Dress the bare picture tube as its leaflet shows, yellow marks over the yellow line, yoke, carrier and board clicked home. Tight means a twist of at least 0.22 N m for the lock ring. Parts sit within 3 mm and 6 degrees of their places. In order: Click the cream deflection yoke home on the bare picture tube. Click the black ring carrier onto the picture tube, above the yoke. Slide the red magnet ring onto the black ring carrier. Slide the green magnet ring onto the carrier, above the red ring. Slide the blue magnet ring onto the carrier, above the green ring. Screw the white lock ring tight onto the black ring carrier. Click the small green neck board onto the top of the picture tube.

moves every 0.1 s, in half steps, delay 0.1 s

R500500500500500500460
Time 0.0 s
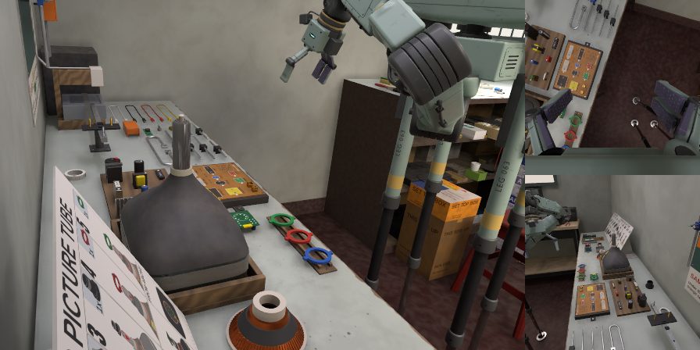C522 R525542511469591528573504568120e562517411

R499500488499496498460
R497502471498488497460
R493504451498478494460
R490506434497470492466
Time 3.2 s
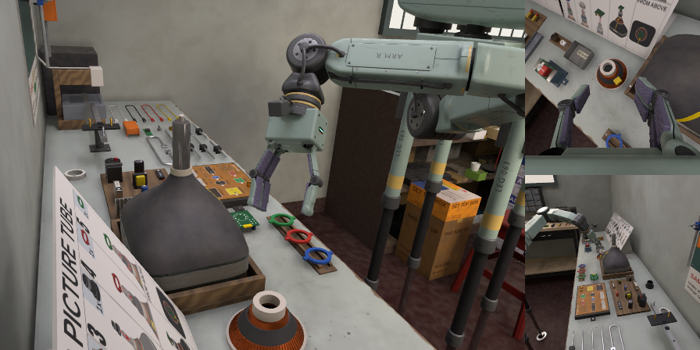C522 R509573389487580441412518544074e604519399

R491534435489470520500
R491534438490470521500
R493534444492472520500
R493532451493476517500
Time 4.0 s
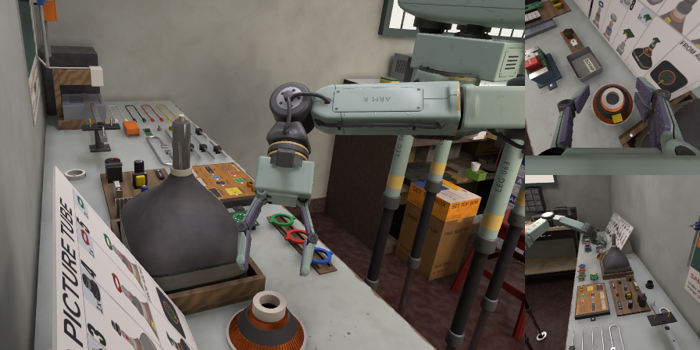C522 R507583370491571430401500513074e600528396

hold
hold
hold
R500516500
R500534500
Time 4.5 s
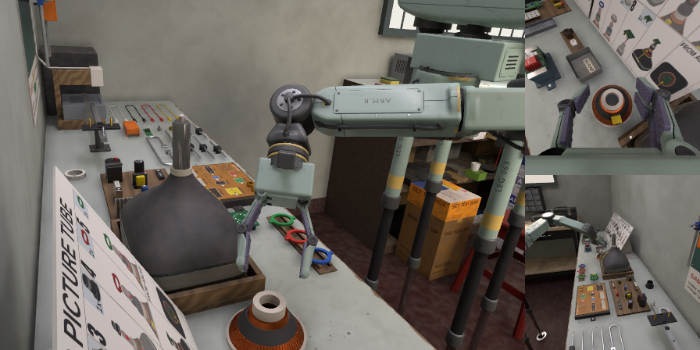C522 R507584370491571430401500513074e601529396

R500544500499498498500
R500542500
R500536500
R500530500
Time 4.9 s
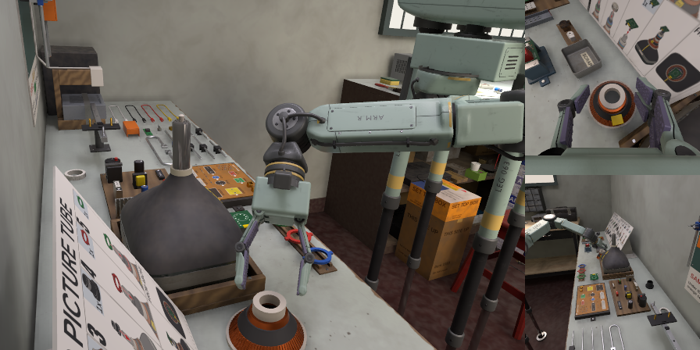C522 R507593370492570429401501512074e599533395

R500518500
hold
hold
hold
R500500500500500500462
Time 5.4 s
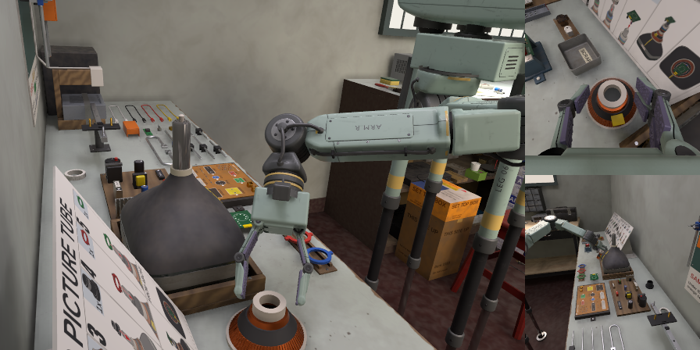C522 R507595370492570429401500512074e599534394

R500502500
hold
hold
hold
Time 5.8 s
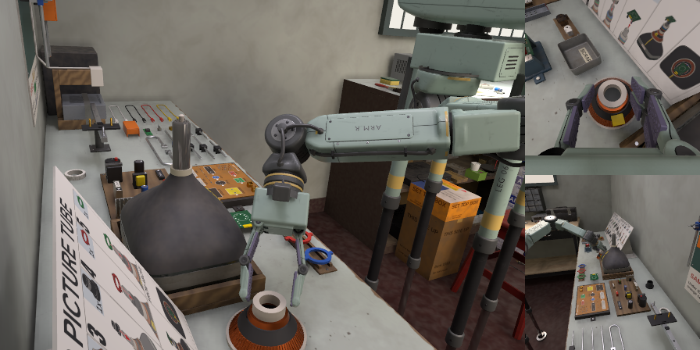C522 R507595370492570429401500512050e599534394

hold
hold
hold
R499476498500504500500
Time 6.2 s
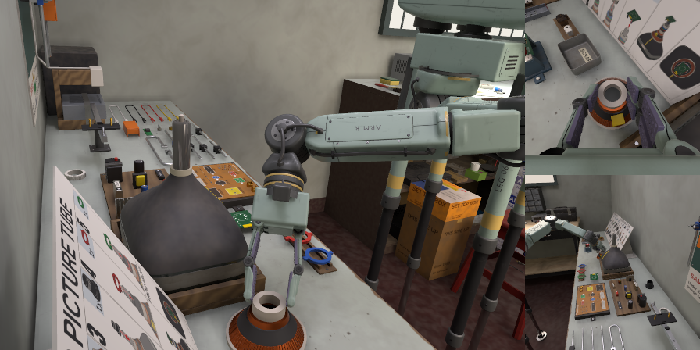C522 R507595370492570429401500512046e599534394

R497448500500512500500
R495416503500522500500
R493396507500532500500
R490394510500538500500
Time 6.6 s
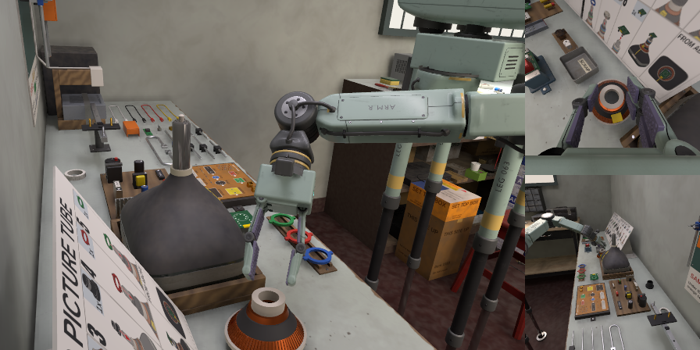C522 R506583371484570431403501523047e603529395

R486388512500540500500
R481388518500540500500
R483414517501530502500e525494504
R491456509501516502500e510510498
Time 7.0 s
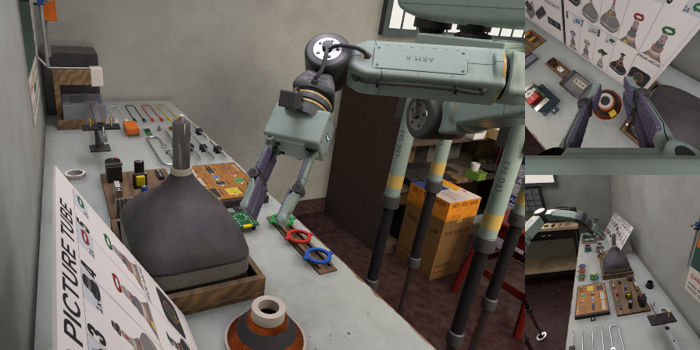C522 R503559374464570439414500550036e614521399

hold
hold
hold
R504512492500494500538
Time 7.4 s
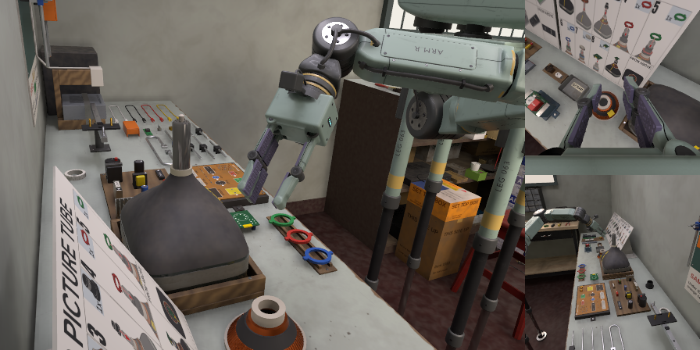C522 R503558374463571439415500552036e614522398

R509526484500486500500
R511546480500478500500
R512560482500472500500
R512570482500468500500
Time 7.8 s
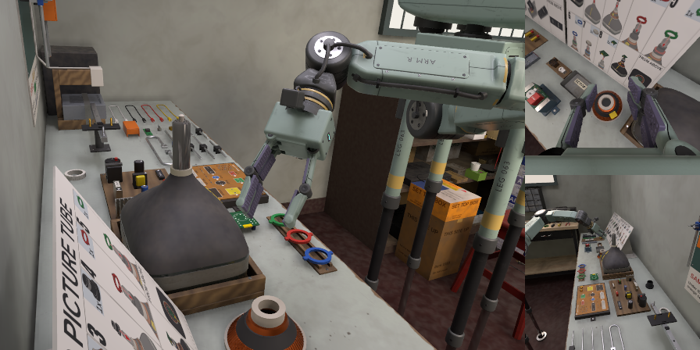C522 R504564371470571436409500542055e613523398

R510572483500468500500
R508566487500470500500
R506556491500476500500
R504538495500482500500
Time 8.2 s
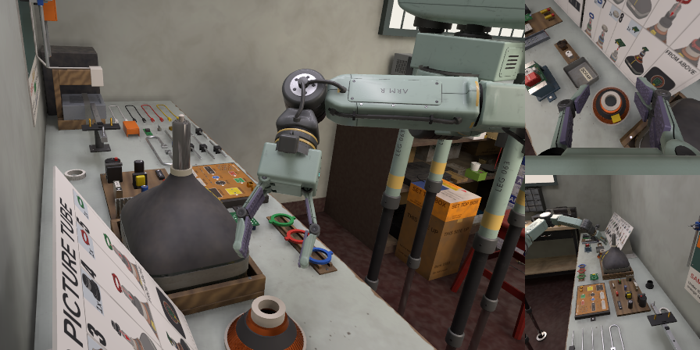C522 R506580368486571431402500520074e604529395

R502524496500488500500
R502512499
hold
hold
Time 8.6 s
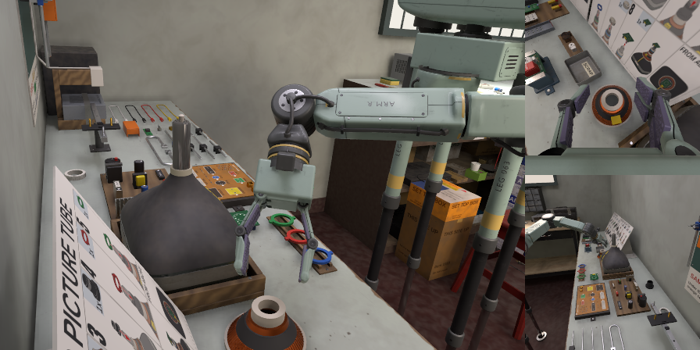C522 R507583368490571430401500514074e602531395

hold
hold
R500516500
R500534500
R500546500
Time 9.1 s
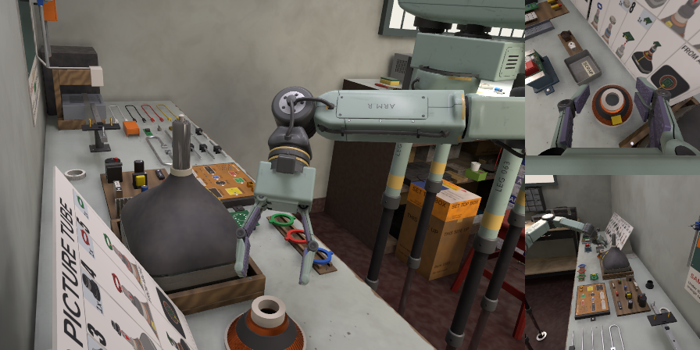C522 R507585368490571430401500514074e602531395

R500544500
R500538500
R500530500
R500518500
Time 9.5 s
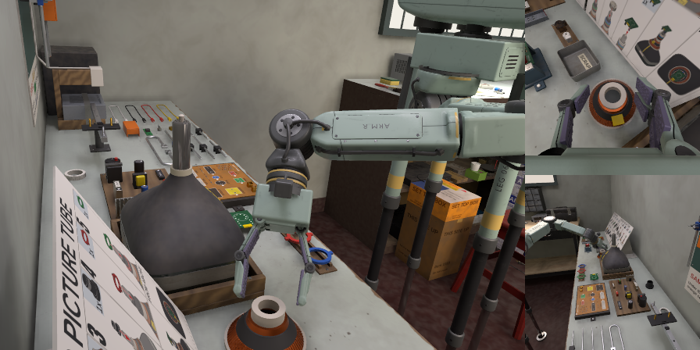C522 R507594367490571430401500514074e601536394

hold
hold
hold
R500502500499500498462
hold
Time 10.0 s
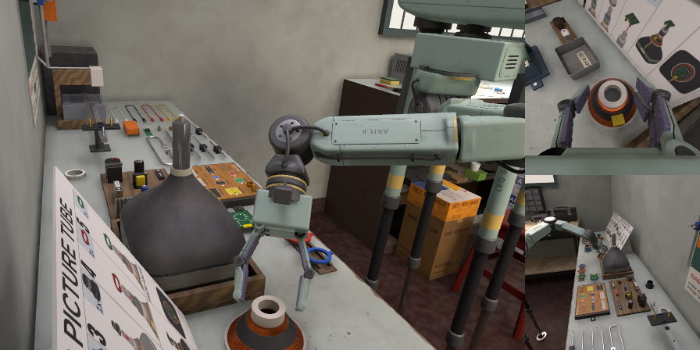C522 R507595367490570430401500514072e601537394

R500502500
hold
hold
hold
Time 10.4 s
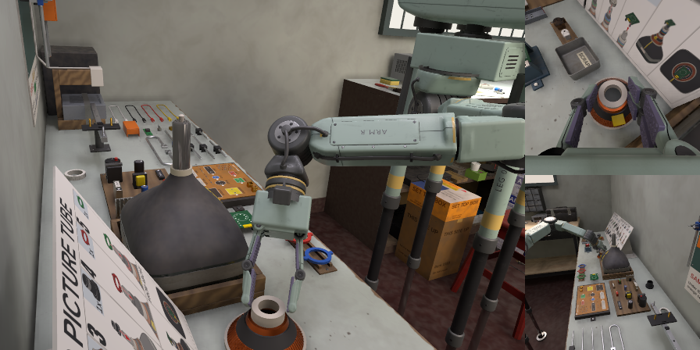C522 R507595367490570430401500514046e601537394

hold
hold
hold
R500498500
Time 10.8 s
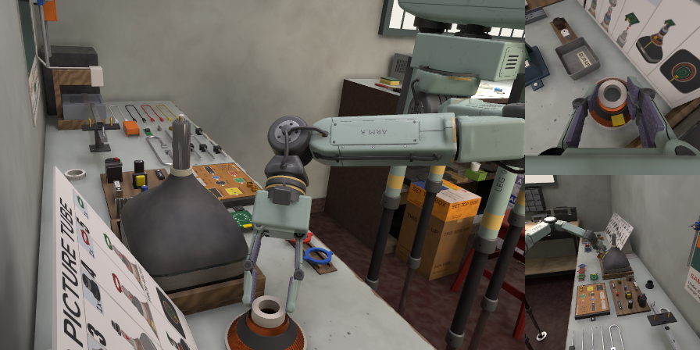C522 R507595367490570430401500514046e601537394

R500476500500504500500
R498450501500510500500
R495416503500522503500
R493396507498530501500
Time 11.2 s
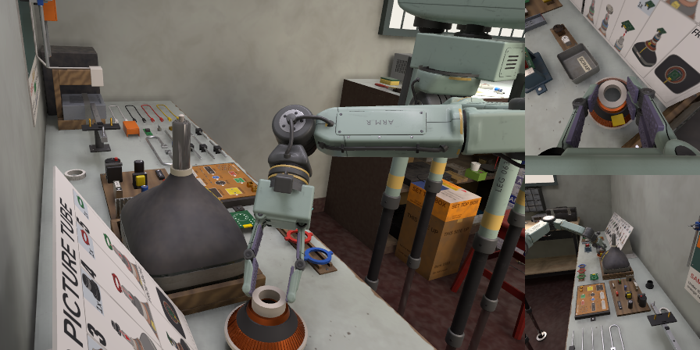C522 R506586368484570431403500522046e605532395

R489386512500536500500
R485386518500538500500
R482384520498540501500
R479384522498540501500
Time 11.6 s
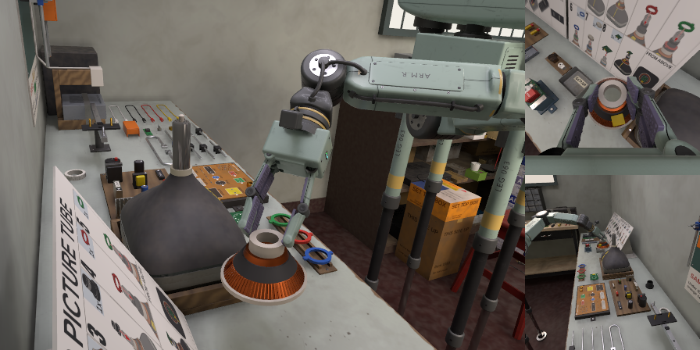C522 R504563371467571438412500547046e614524398

R472384527498540501500
R470392531500538500500
R468396537500538500500e487498499
R462394544498540501500e474508494
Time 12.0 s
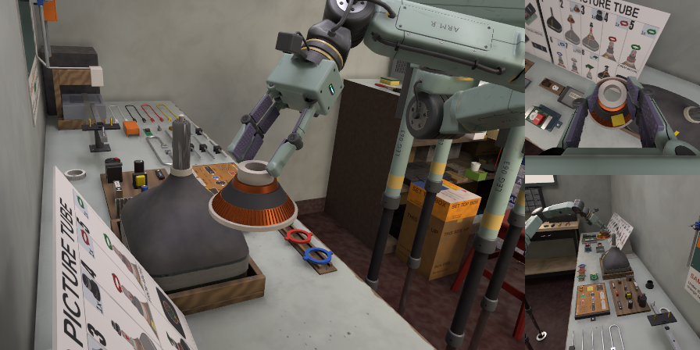C522 R498540377451571450429500570046e615519399

R456406548498540501500
R448416555498538501500
R439438570498538501500
R431460580498538501500
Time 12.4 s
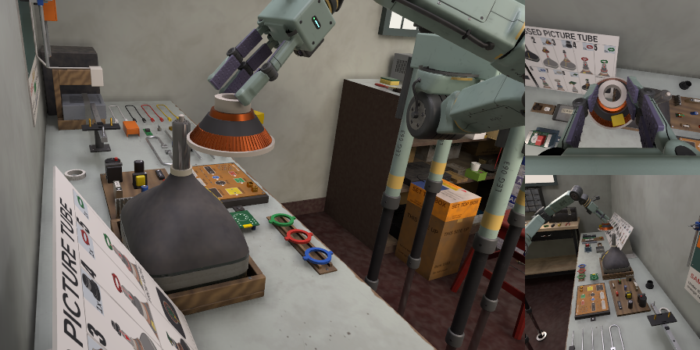C522 R487523389438571465451500587046e606518399

R426484583500536500500
R426498583500534500500
R440518568500526500500
R458534549500518503500
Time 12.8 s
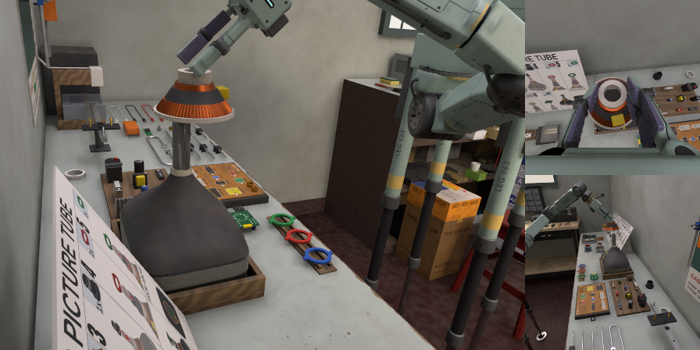C522 R473523406432571480473501596046e594518400

R476548529501512502500
R487552516
R496548508500504500500
R500534503
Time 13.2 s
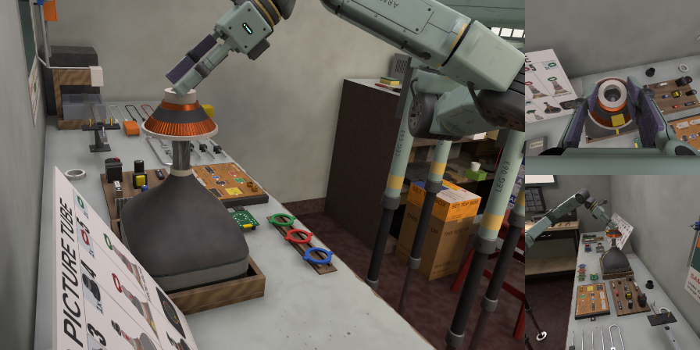C522 R469532410431571484478500598046e592522398

R503518498500500500500
hold
hold
hold
hold
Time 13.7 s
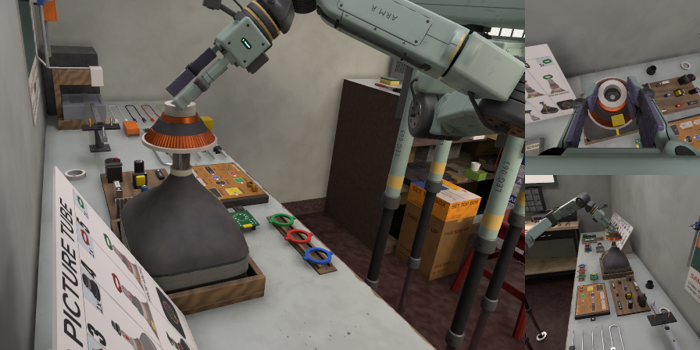C522 R469535410431570485479500598046e593525397

hold
R501508502
R504518502
R503526500
R501528502
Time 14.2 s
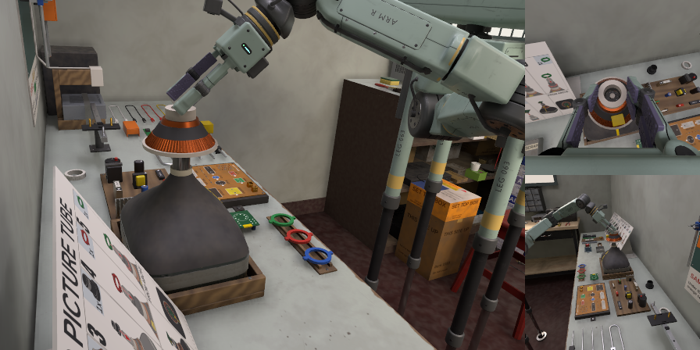C522 R469539410431570484479501598046e594526397

R501538502
R500550500
R500558500
R500558500
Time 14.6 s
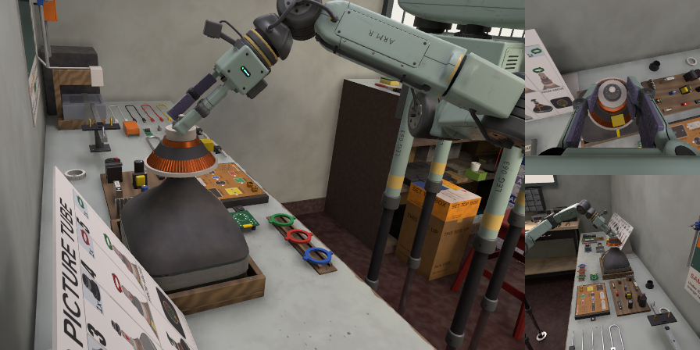C522 R469548410431570484479501598046e595531395

R500556500
R500546500
R500534500500500497500
R498528501
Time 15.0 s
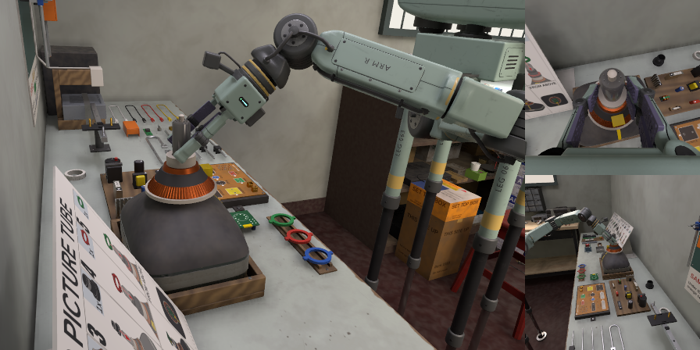C522 R469558410431570484478500598046e596536394

R497528500501500494500
R497534500
R497536500
R497536500
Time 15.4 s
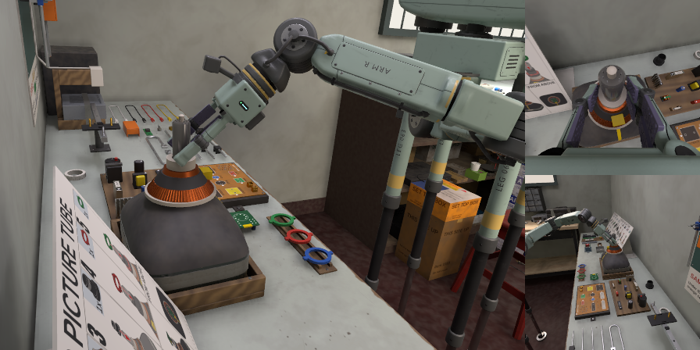C522 R469558410430570484478500598046e596536394

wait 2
R497520500
R497508500501500494500
R498500501500500497500
R498494501
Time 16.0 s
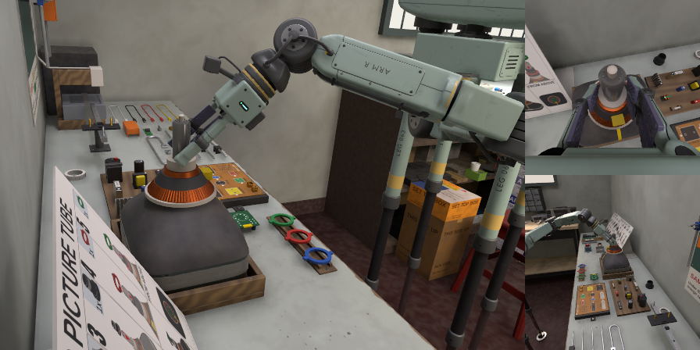C522 R469558410431571484478500598046e596536394

R498492501
hold
hold
R498494501498500501514
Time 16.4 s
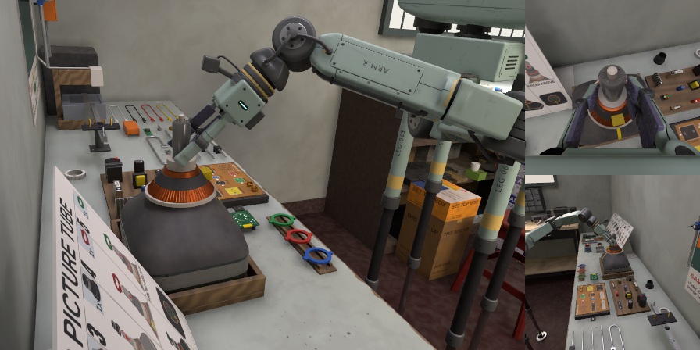C522 R469558410432571485478500598046e596535394

hold
R500496500
R500502500500500500500
hold
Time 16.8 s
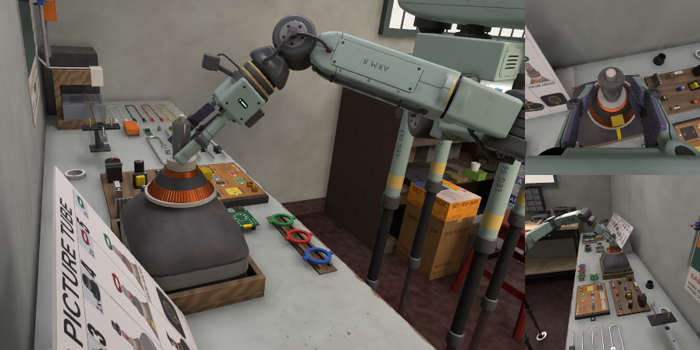C522 R469558410431571484478501598060e596535394

hold
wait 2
R523494506500500500505
R548484510
R566474515
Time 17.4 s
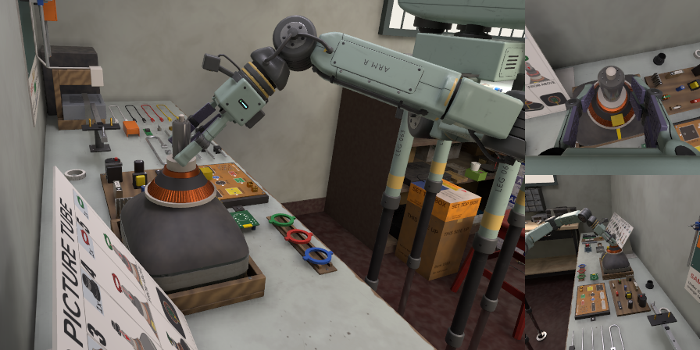C522 R472557411431571484479501598063e600535394

R567466519
R537450521
R502432523500502500493
R469418526
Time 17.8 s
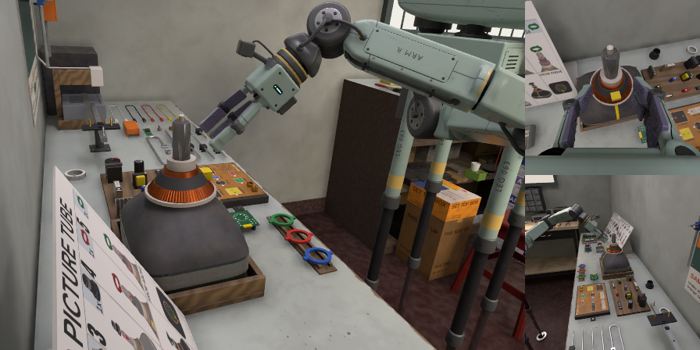C522 R482548415431570484479501598065e605530395

R451416527502502499500
R429430535
R414454541500502500500
R403482546498504501500e399480527
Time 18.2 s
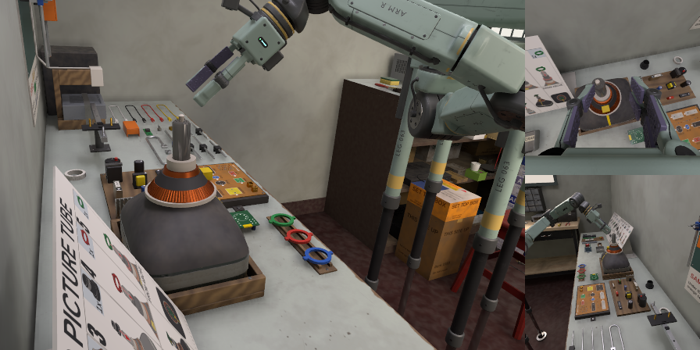C522 R471533421431571486480500598058e589520400

R400506545
R402532544501502502500
R406550544501502502500
R414568541
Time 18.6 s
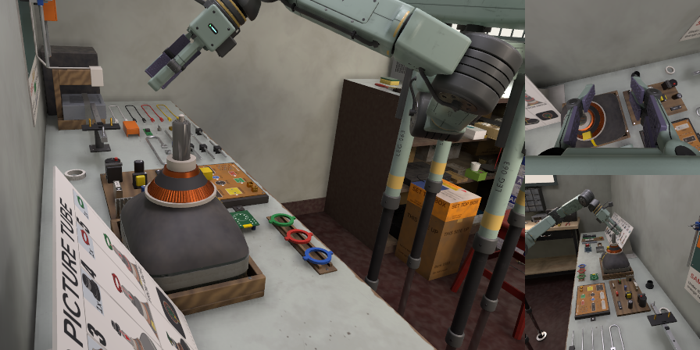C522 R451535431431571487482500598058e570520405

R419576537500504503500
R425584535
R430588532
R432592533498502501500
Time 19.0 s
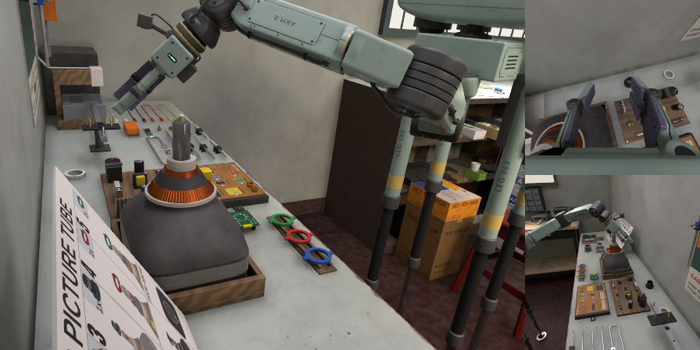C522 R434550438430571489484500599058e556527410

R432594533
R434596531500502500500
R437596529501502502500
R439596528501504502500
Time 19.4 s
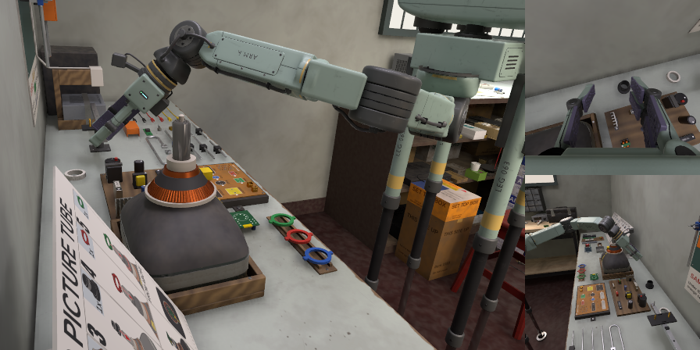C522 R420569445431571489485500599058e544536417

R440594530
R443588527
R453576523498502501500
R464556515
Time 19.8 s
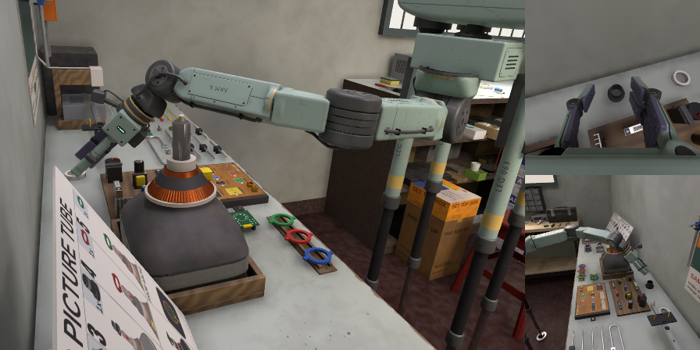C522 R408587451430571491487500599058e535546425

R478536510
R489518505
hold
R500502500
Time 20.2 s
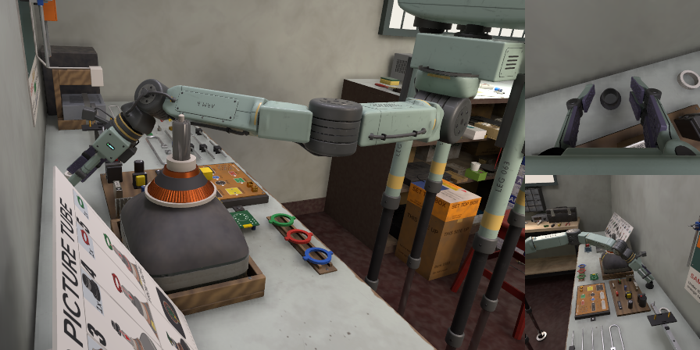C522 R404593453430571491487500599058e532549428

hold
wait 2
R502514496
R501528492502502499500
R501540492
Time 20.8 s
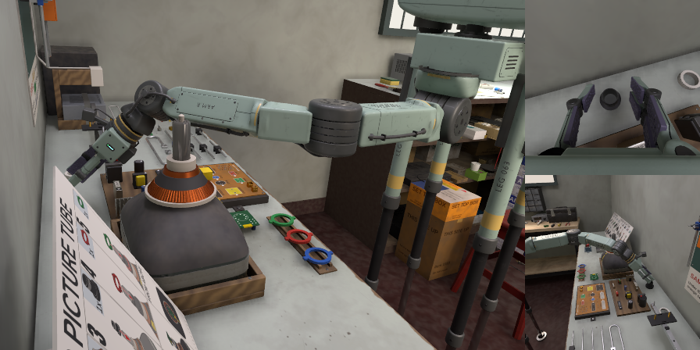C522 R404595452430571491487500599058e532550427

R499540496
R500532500
R500524500
R500514500
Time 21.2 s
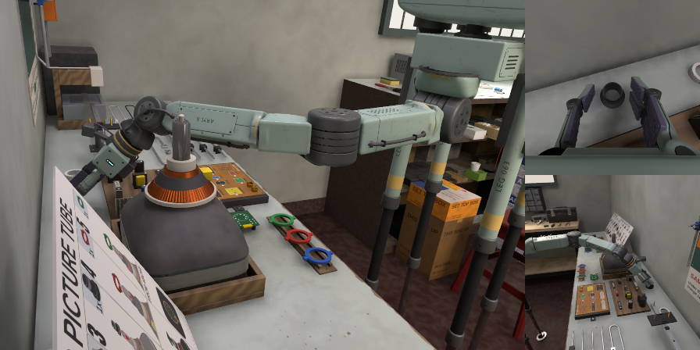C522 R404602451430571492488500599058e533554427

R500506500
hold
hold
R500502500500500500467
hold
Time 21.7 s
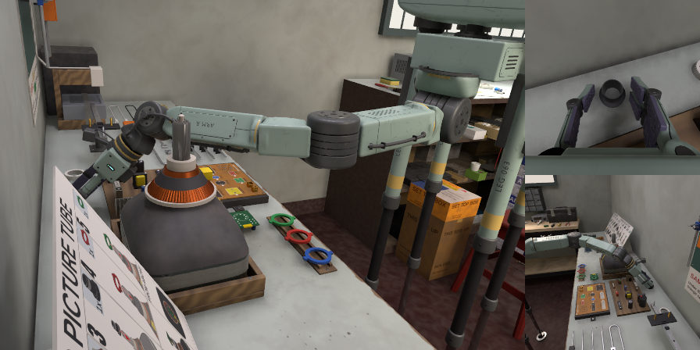C522 R404604451430571492488500599058e533554427

R500502500
hold
hold
hold
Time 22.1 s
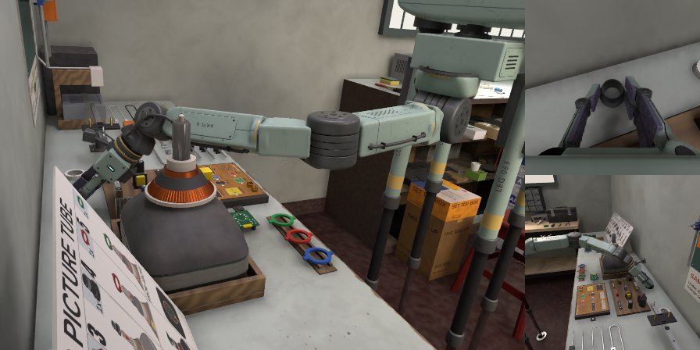C522 R404604451430571492488500599036e533554427

hold
hold
R502476499500498500500
R503448498500496500500
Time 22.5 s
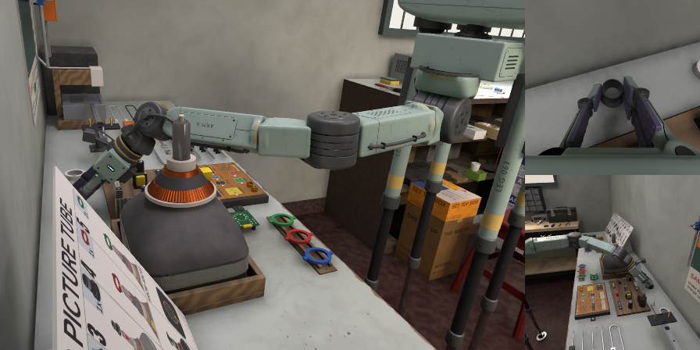C522 R404604451430571492488500599035e533554427

R508416494500494500500
R513402491500492500500
R521390485500490500500
R526392482500488500500
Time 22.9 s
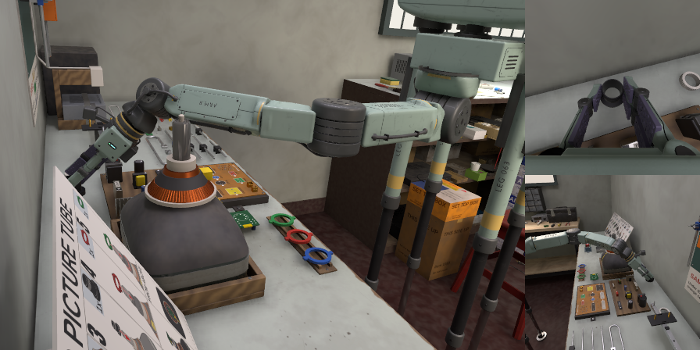C522 R406586450430571489483500599035e534544425

R534394479500488500500
R540394474500488500500
R549400468500490500500
R552404466499490498500
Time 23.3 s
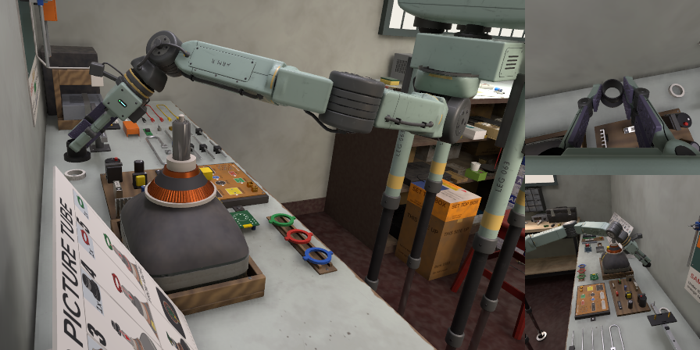C522 R413567446431570483476499597035e538535423

R559408462500490497500
R563412461502488499500
R570418456500488500500
R574422453500488500500
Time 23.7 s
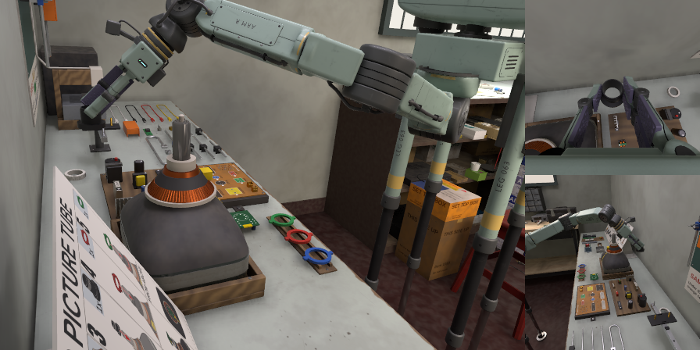C522 R426545437433571478468499595035e551522416

R576432452499490498500e553484468
R583438447500488500500e556492465
R586454442500488500500e567492463
R594464439502488499500
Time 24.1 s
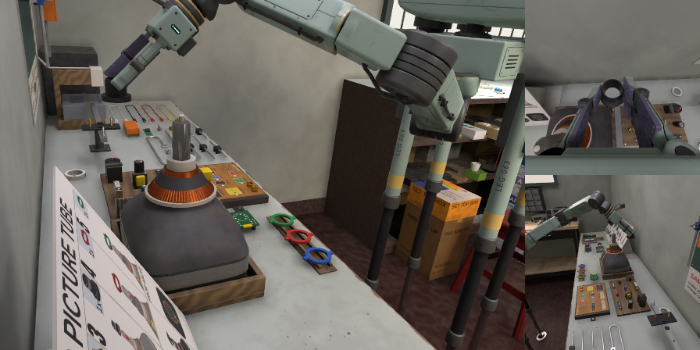C522 R443532427435570472460499592035e563518409

R597478437500488497500
R595492441500490497500
R583506447499492498500
R566518459500492500500
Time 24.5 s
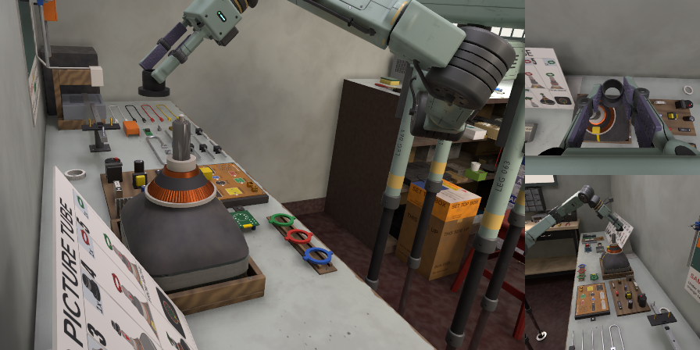C522 R460527416437571468454500589035e577517404

R538528474
R516530489
R503520498
R502508499
